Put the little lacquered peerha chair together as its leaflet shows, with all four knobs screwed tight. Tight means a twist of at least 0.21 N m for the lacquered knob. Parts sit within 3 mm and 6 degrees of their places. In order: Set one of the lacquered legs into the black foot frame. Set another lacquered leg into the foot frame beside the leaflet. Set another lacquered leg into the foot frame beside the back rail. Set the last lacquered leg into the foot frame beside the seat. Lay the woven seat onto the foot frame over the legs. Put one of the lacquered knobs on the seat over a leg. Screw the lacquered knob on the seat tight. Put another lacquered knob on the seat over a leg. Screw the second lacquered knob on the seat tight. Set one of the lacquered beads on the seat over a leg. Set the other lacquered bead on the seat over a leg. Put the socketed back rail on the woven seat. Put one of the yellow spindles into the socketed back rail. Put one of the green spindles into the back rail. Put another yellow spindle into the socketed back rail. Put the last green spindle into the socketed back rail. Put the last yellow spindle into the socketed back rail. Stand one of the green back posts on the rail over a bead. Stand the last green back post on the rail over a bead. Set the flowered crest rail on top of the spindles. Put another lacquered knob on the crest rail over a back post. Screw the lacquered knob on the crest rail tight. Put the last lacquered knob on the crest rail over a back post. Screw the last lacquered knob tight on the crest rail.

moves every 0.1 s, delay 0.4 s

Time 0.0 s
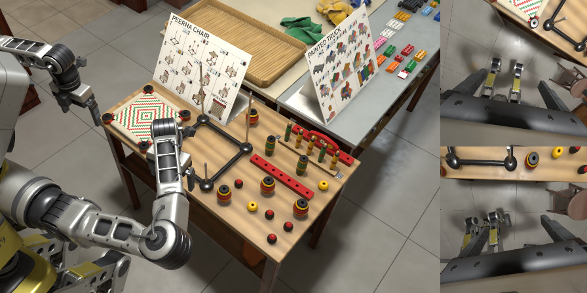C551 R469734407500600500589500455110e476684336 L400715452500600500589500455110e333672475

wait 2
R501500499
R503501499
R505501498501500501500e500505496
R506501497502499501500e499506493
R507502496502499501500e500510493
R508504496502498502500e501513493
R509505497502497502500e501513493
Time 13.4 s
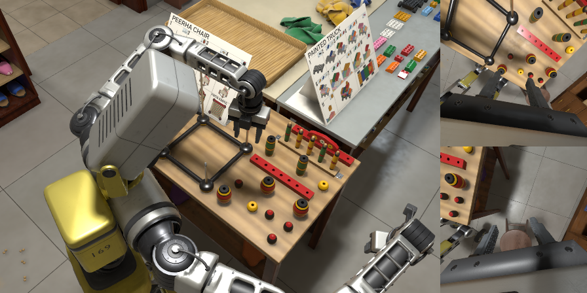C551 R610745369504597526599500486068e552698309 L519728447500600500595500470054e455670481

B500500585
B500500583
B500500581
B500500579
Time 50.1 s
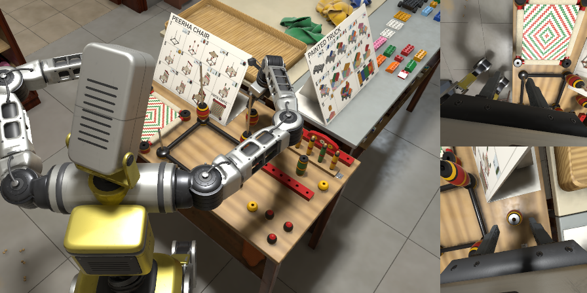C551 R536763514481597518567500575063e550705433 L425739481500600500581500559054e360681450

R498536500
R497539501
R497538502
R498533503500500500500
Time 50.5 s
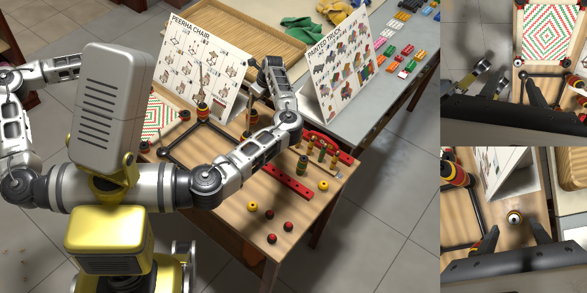C551 R536766514481597517566500575068e549708433 L425740481500600500581500559054e360681450

R498524502
R498516501
R499508501
hold
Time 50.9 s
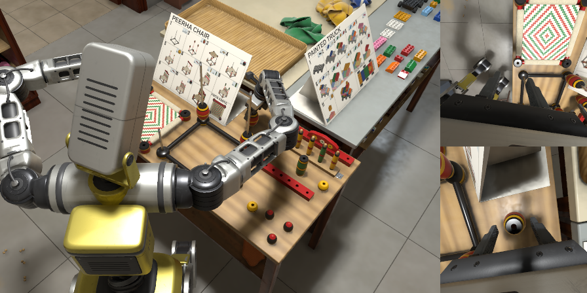C551 R535782515481597517566500575068e546715435 L425740481500600500581500559054e360681450

hold
hold
R500500500500500500473
hold
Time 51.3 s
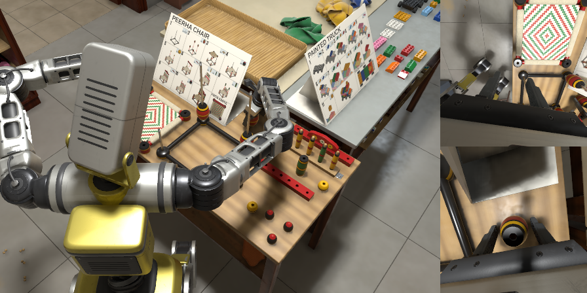C551 R534788516481597517566500575068e545717436 L425740481500600500581500559054e360681450

hold
hold
R500493500
R500481500500499500500e504488499
R500465500
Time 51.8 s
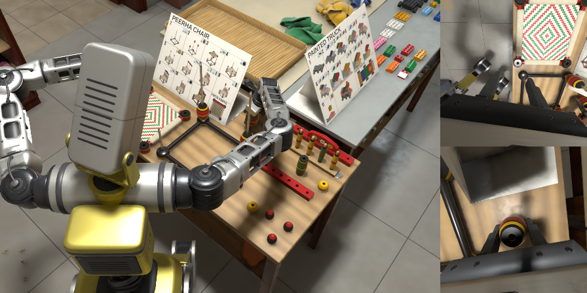C551 R534788516481597517566500575050e545717436 L425740481500600500581500559054e360681450

R500452500500497500500
R500444500500496500500
R500442500499496500500
R499443500499496500500e498475501
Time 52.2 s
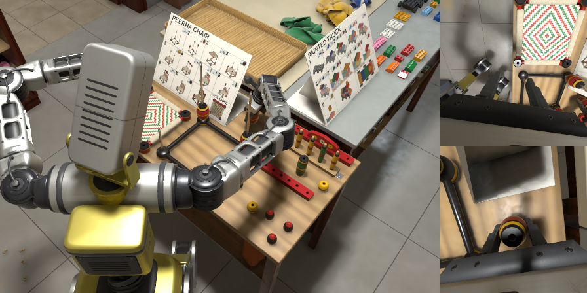C551 R534781516480597517565500576050e547713436 L425740481500600500581500559054e360682450

R499443500500496500500
R495444498500496500500
R488446494500496500500
R475457489500495500500
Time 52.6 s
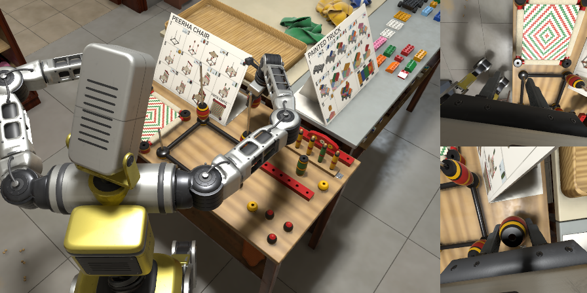C551 R534757516480597515561500579050e548703435 L425740481500600500581500559054e360682450

R462474482500495500500
R453491477499495500500e507494490
R449502475499496501500
R448508475499496501500
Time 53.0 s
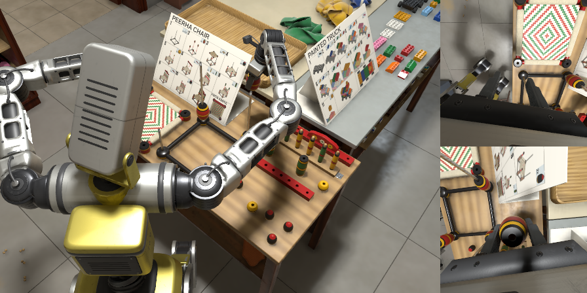C551 R529735513479597515556500583050e547695435 L425740481500600500581500559054e360682450

R448511476500496501500
R447510476500496501500
R447510475500496501500e494497506
R448510475499496500500
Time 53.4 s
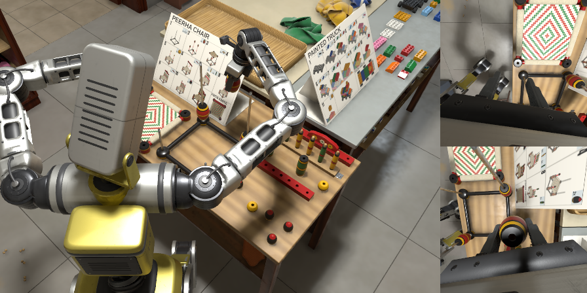C551 R508734503478597513550500586050e549694432 L425740481500600500581500559054e360682450

R449510475499496500500
R448510476500496501500
R448510476500496501500
R449509476500496500500
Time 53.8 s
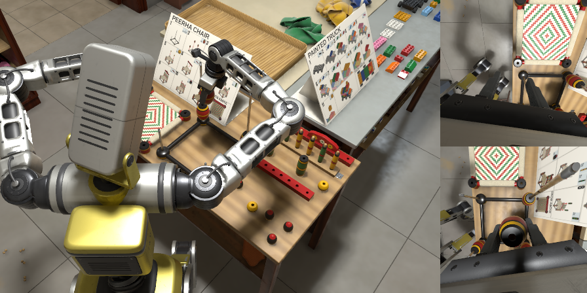C551 R486738493478597512545500589050e547694434 L425740481500600500581500559054e360682450

R450509476500496500500e476496518
R457507479500497501500e476496516
R468505485500498501500e481498512
R481503491e488499507
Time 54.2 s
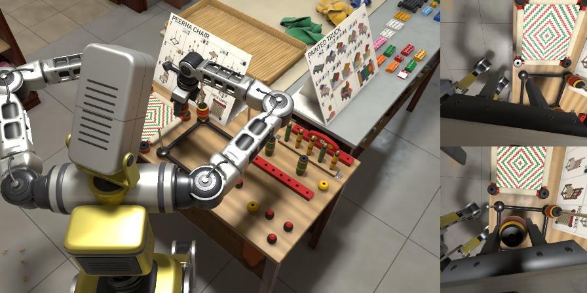C551 R464742483477597510540500592050e539694441 L425740481500600500581500559054e360682450

R492502496500499500500
R498500499
hold
hold
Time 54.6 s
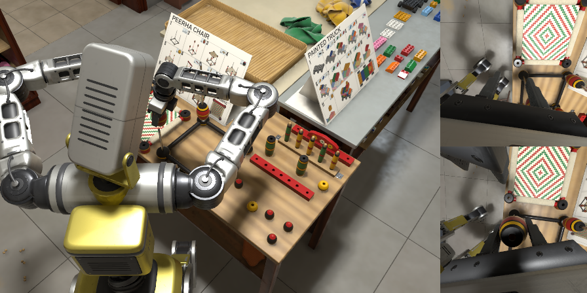C551 R450745476476597510537500593050e531693447 L425740481500600500581500559054e360682450

hold
R501508500500500500505
R501515501
R500515501
R500511500
R500510500
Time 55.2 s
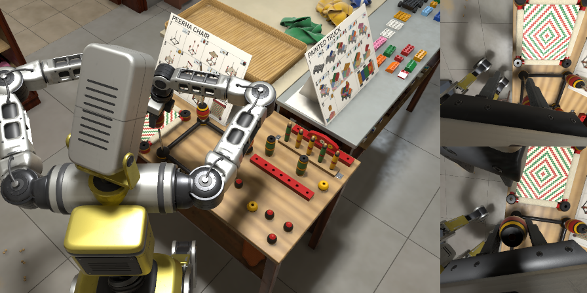C551 R449745475476597510537500593050e531693447 L425740481500600500581500559054e360682450

R500512500
R500519500
R500524500501500502500
R499523500502500507500
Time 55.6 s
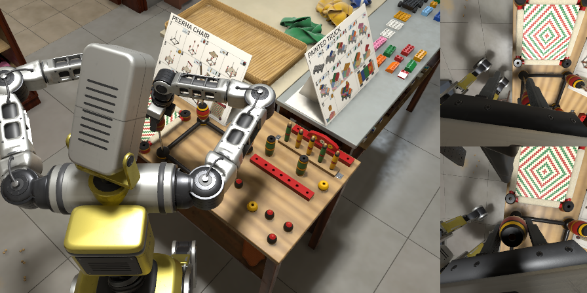C551 R449751476476597509537500593050e531696448 L425740481500600500581500559054e360682450

R498518500505500512500e518516490
R498515501506500516500e524516485
R498514501507500517500
R499515501507500517500
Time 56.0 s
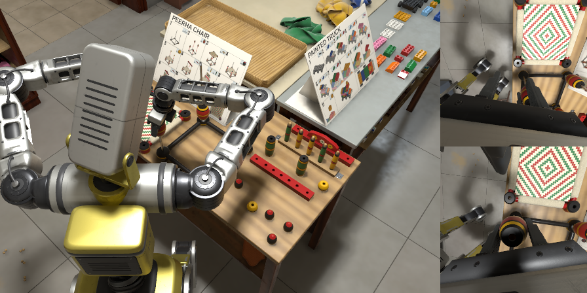C551 R449759476474596510537500593050e532702447 L425740481500600500581500559054e360682450

R498515501507500517500
R498516501506500516500
R498517501505500514500
R499519500503500509500
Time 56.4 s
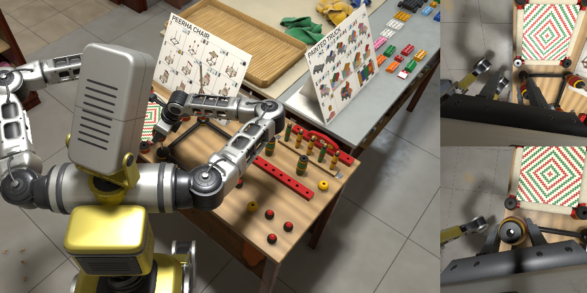C551 R448766476453587518537500593049e542709440 L425740481500600500581500559054e360682450

R500521500
R500517500
R500512500
hold
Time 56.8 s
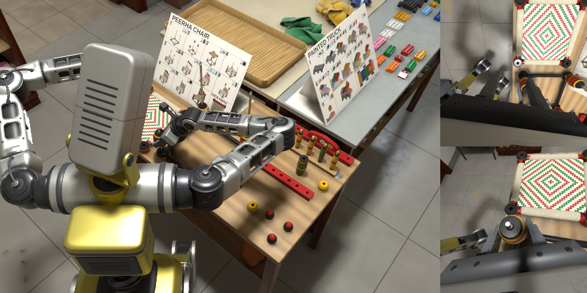C551 R448773476436573525537500593049e547718434 L425740481500600500581500559054e360682450

hold
hold
R500502499500500500514
hold
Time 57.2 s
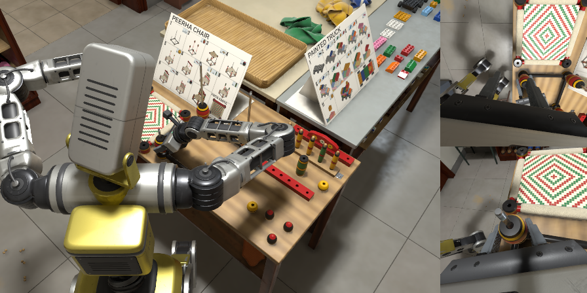C551 R448779476435572525537500593049e547721434 L425740481500600500581500559054e360682450

R500501500
hold
R500494500500502498500 L497503502500498500500
R501485500498504496500 L493508507499494499500
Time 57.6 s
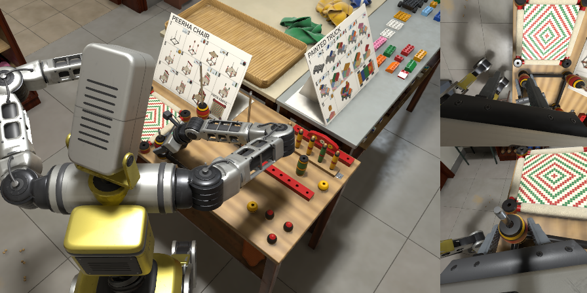C551 R448780476435572525537500593063e547721434 L425740481500600500581500559054e360682450

R497479502495509491500 L486515514498489498500
R489478506492517485500 L480521520497484498500
R483481508489522481500e455479539 L477524524497481497500
R481482509487523480500 L475526526498480496500
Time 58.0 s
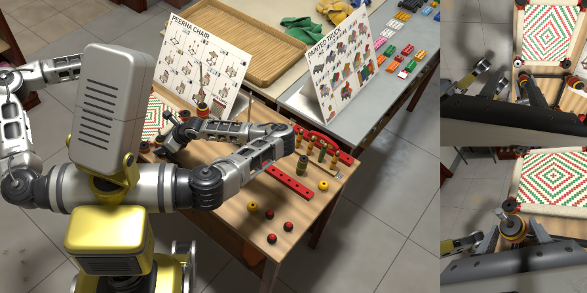C551 R448777476438574526539500592063e546720434 L424741482500600499578500562054e359683450

R482485507484523481500 L475527526498479496500
R482487505483524483500 L475528526498479497500
R484491503482524484500 L475528527498479496500
R486496501480523486500 L475527527499479496500
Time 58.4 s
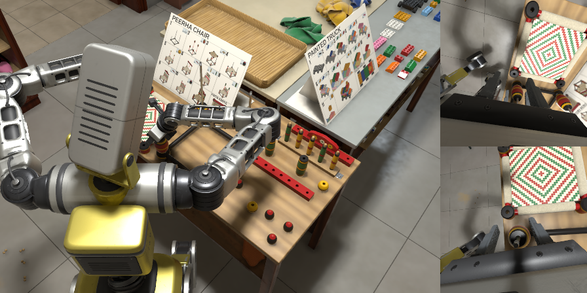C551 R442769479466590527563500577063e530711448 L414751492505600496560500580054e355689450

R488503500479523488500 L475526527499479496500
R492512498479523490500 L475527528500479496500
R495520496478523492500 L475527527500480496500
R498527495478523494500 L477526525500481496500
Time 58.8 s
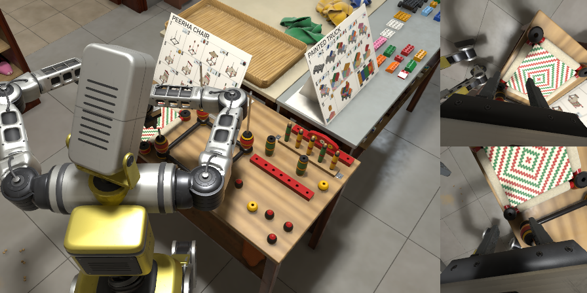C551 R435765481495600508586500551063e507706457 L404763503512599495532501595054e352698450

R500528496482519496500 L483522519501485497500
R500525497488513498500 L490518512501491498500
R500516498493507499500 L495512506501496499500
R500507500
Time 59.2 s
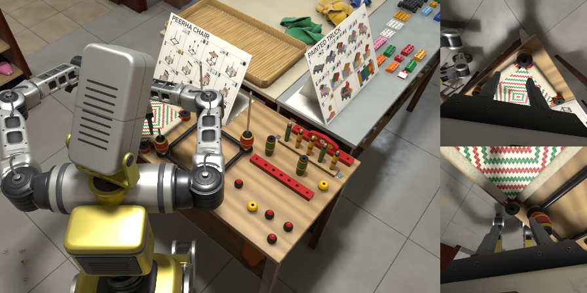C551 R432772479505597475598500518063e492713458 L393774514519598499503501600054e352706451

hold
R500500500
hold
hold
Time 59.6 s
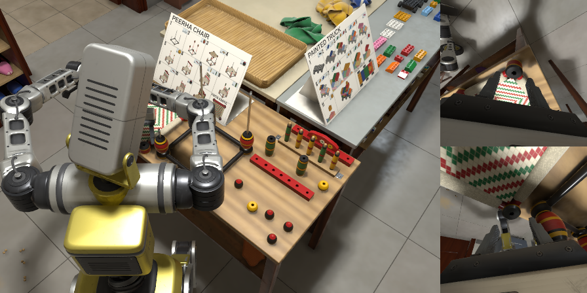C551 R432780478503592462600499506063e488719457 L390780517521598501494500600054e353709451

R500509501500500501491 L500509500499500501500
R500518501e497505499 L500519499
R500524501 L500525499
R500522500 L499523500
R500518500 L500518500
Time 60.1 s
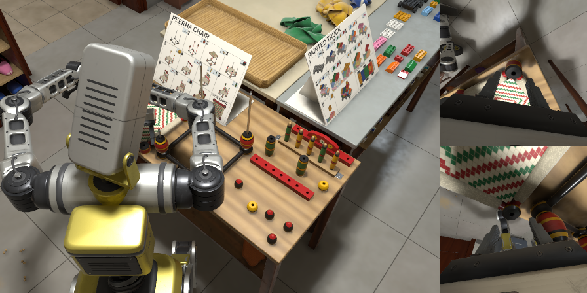C551 R432780478503593463600499506062e489719457 L390780517521598502494500600054e354710451

R500513500 L501513500
R500507500 L500507500
hold
hold
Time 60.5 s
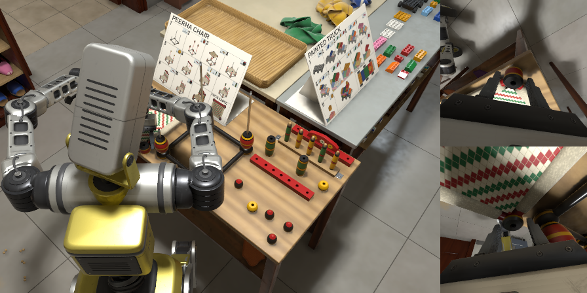C551 R432789478502593462600500506054e486723456 L390789517520598501494501600054e356715452

hold
R500500500500500500460 L500499500500500500460
R500500500500500500460 L500499500500500500460
R500500500500500500460 L500500500500500500460
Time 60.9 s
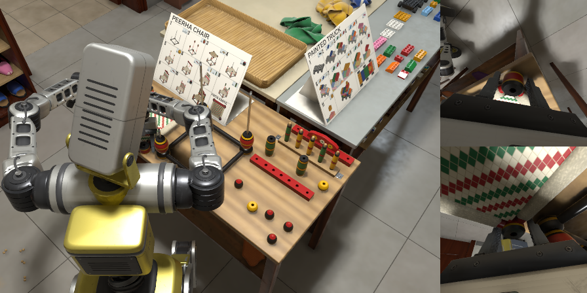C551 R432792478502593462600500506054e486724455 L390792517520598501494500600054e356716452

R500500500501500500490 L500500500500500500490
R500495500501500500490 L500495500500500500490
R500487500500500500490 L500487500500500500490
R500476500 L500476500
R501468500 L501468500e492478498
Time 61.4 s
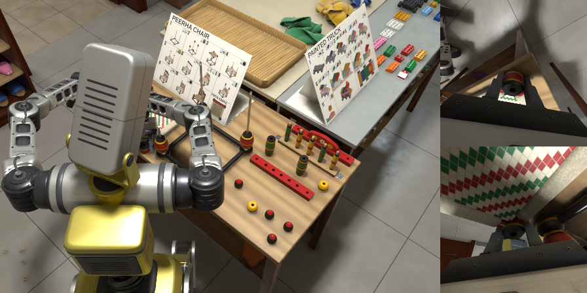C551 R432792478502593462600500506041e486724455 L390792517520598501494500600041e356716452

R500460500 L500460501
R500454500 L500454501501500499500
R500450500 L500450500
R500448500e504473502 L500448500
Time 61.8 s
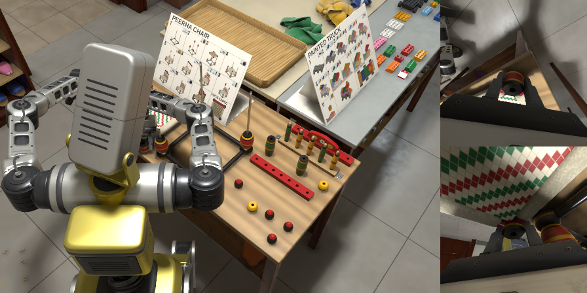C551 R432785478501593462600501506041e489720456 L390785517520598500494501600041e354711452

R500448499e502471502 L500448501
R500448499e500472500 L500448501
R500448499e498473499 L500448501
R501449499e497466497 L500448501
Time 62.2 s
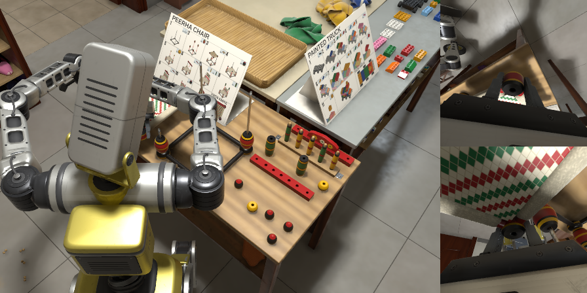C551 R432765478502593463600500505041e491710458 L390766517520598500494501600041e352700451

R502449499e496461495 L501448500
R504449497e499461492 L503448498
R509451493e504461491 L509450495
R516454488e513466491 L516453490
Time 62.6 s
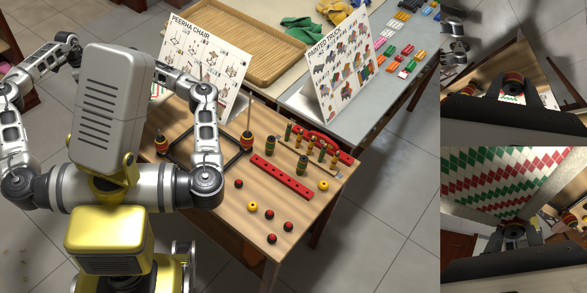C551 R432743478501593462600500505041e490697457 L390744517520598500495501600041e353691450

R524460483e525470489 L523459485
R531468478e534473488 L530467480
R537477474e543481487 L536477476
R541486471e547490487 L539486473
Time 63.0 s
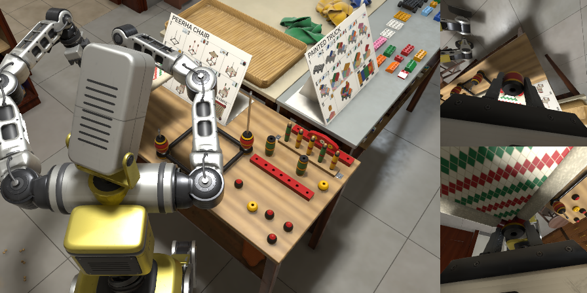C551 R435722476501593463600501505041e493681454 L393723515521598500495501600041e357681448

R542493470e548496485 L541493472
R542497470e546499483 L541497472
R543499469e545502481 L541499471
R543500470e543503478 L542500471
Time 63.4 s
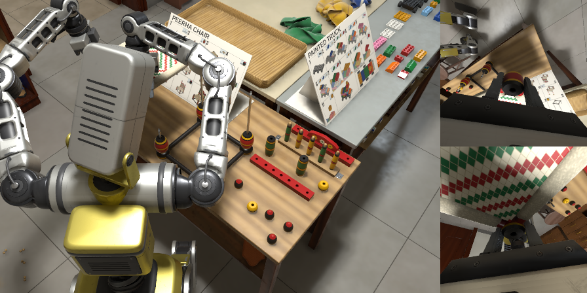C551 R448710467501593463600501505041e510673448 L406710506520598500495501600041e358674446

R543500470 L542500472
R542500470 L542500472
R541499471499499497500 L540500473
R537499473 L536499475
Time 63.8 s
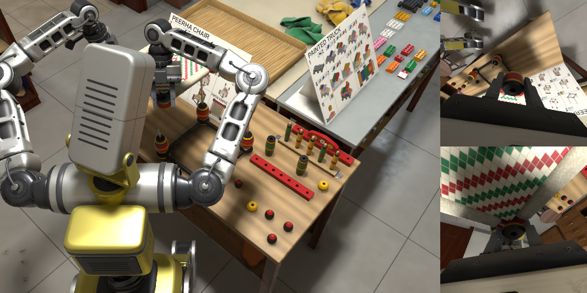C551 R466709454500593463600502505041e531674440 L424709493520598500495501600041e361671445

R530500478 L529500480
R522500484 L521500486501499500500e514492498
R513500490 L513500492
R506500496
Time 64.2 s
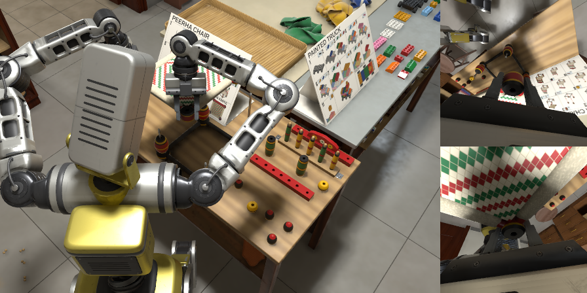C551 R483709442500593463600502505041e546678429 L441709481521598500494501600041e369668446

hold
hold
hold
hold
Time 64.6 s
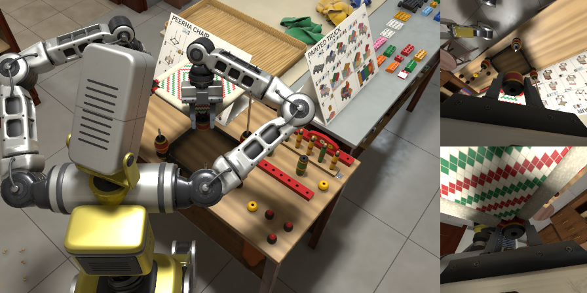C551 R491709436501593463600501505041e551680423 L449709475520598500494501600041e373666445

R500506500500499497500 L500507502501500499500
R500513500500499496500 L501514503502500498500
R500513500 L500514502
R500510499 L500509502
R501508499 L500507501
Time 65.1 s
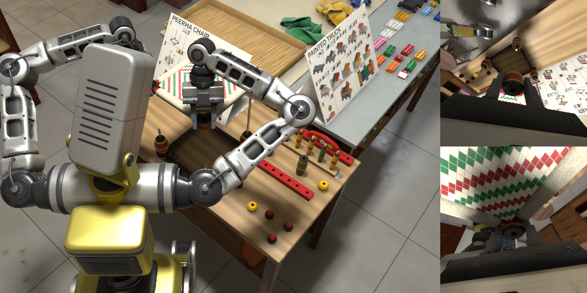C551 R492709436501593463600501505041e551680424 L449709475521598501494501600041e372666445

R501508499 L500508502
R500511500 L499511502
R500516499 L499516502
R500524499e504505499 L500523502
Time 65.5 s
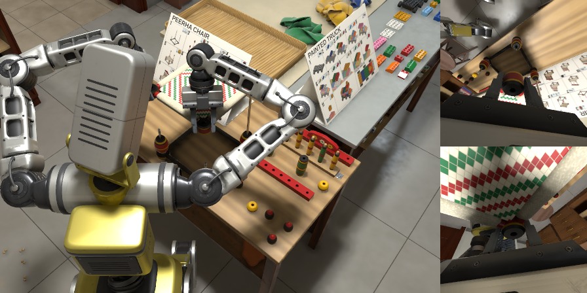C551 R492714436502593463600499505041e552682424 L449715475522597501495500600041e371669447

R500530500 L500529502
R500533500 L499532502
R500533499 L500533501
R500534499 L500533501
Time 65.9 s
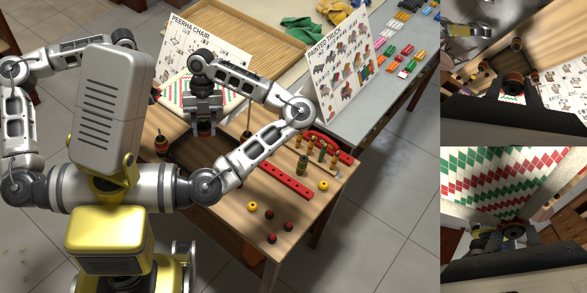C551 R492720436503593463600499505041e553684424 L449720475523597501495500600041e370671448

R500534499 L500533502
R500534500 L500533502e502509504
R500533499 L500531501
R500528499 L500526501
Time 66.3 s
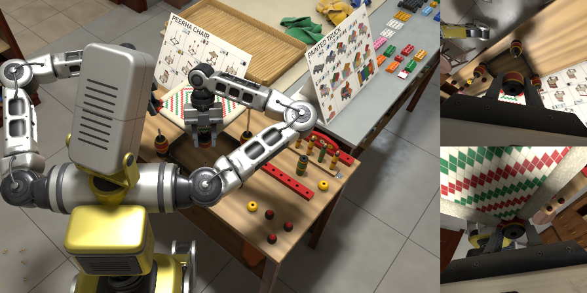C551 R492734436503593463600499505041e554690424 L449734475523597501495500600041e369677451

R500522499 L500521501
R500515499 L500514501
R500511499 L500510501
R500509500 L500507502
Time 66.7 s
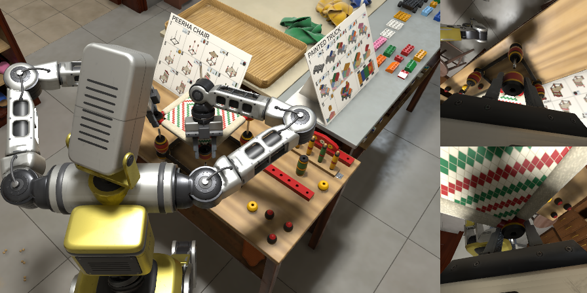C551 R492748436502593463600499505041e555695425 L449748475522597501495500600041e370682452

R500509500 L500508502
R500513499 L500512502
R500518499e499503504 L500517501
R500521499e499504504 L500520501
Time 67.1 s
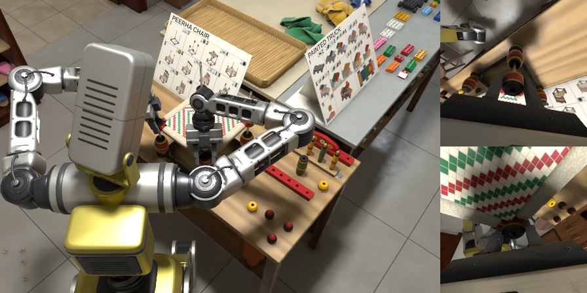C551 R492754436503593463600499505041e555697425 L449754475523597501495500600041e370685453

R500520499e499505504 L500519501
R500516500e499505504 L500515502
R500511500e498503504 L500510502
R500506499e499501503 L500505502
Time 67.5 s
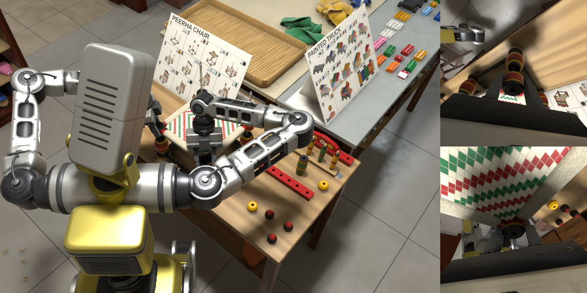C551 R492760436503593463600499505041e555699426 L449760475523597501495500600041e371688454

R500502499
hold
hold
R500499500500500499500 L500499500500500500500
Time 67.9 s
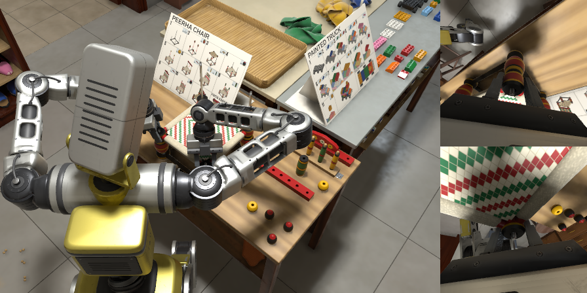C551 R492766436503593463600499505041e554701427 L449766475523597501495500600041e371690455

hold
hold
L500500500
R500501500500500500513 L500500500500500500513
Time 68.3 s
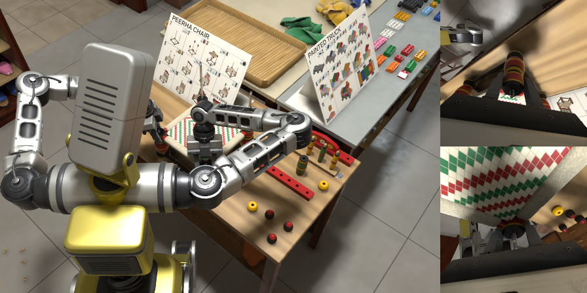C551 R492766436503593463600499505041e554701427 L449766475522597501495500600041e371690455

hold
hold
hold
hold
R500499500 L498491500501499500500
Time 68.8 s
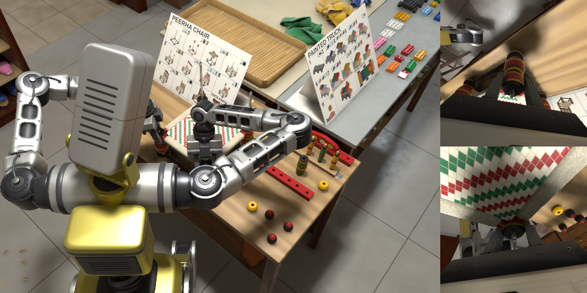C551 R492766436502593463600499505054e554701427 L449766475523597501495501600054e371690455

R500498500501499499500 L495480500501499501500
R500496499 L482475498
R500495500 L465478494500500502500
R500494500 L453483492500500503500
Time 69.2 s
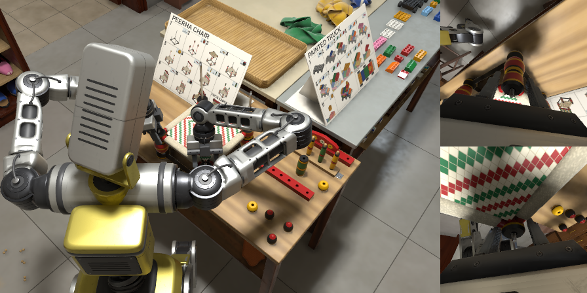C551 R492766436503593463600499505054e554701427 L449765475522597501494500600054e371690455

R500493500 L448488491499500504500
R500493500 L446492491499500504500e459492479
R500492500 L446492491499500504500
R500491500 L446491491500500504500
